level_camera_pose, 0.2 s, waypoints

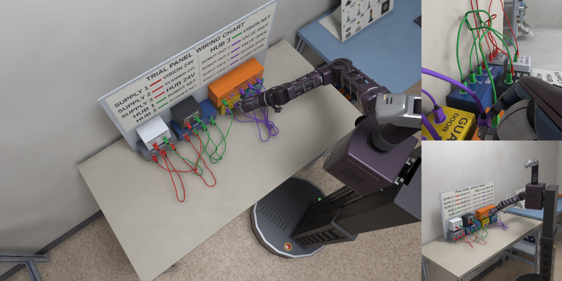R 124 1168 663, -48 67 57, -78 -2 -63, 3, tips 13 29 104, 13 51 105, 6 38 53, -8 35 47, -18 35 43. Base. Camera 1322, -1 92 38, 100 1 0
R531792416452567557422498437003t500500500i500500500m500500500r500500500l500500500 B500500500

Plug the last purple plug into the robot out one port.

R528792421455571554422498437000t502510497i501489497m500500501r500499501l501499501
